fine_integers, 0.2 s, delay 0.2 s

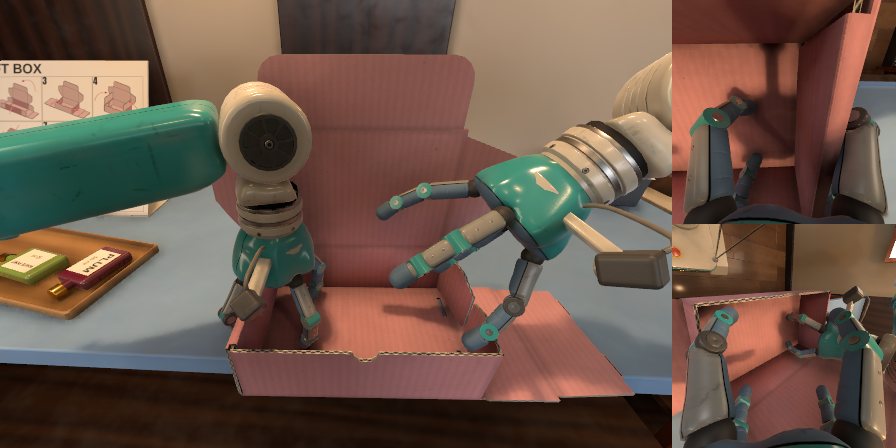R 375 -77 952, 0 71 -70, 70 50 51, 123, tips 0 -68 123, 67 0 123, 0 68 124, -68 0 124. L 403 76 856, 1 4 -100, -70 71 2, 80, tips 0 46 123, 47 0 123, 0 -47 123, -47 0 123. Base. Head 2 31. Camera 164 2 1128, 85 2 -52, 3 -100 0
37464,-7721,95189,-10055,-24577,-10274,12259,0,-6823,12341,6747,0,12348,0,6776,12379,-6796,0,12411,40341,7578,85624,-11881,28861,521,7975,0,4641,12340,4692,0,12273,0,-4674,12300,-4726,0,12328,0,0,0,265,5495

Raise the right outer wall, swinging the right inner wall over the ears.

36848,-14480,97744,-9338,-22758,-12624,9266,0,-5450,12310,4806,0,12332,0,4944,12344,-5058,0,12374,40460,7896,84534,-11916,28610,930,8190,0,4615,12339,4169,0,12440,0,-4914,12317,-4630,0,12337,8,0,0,288,5474
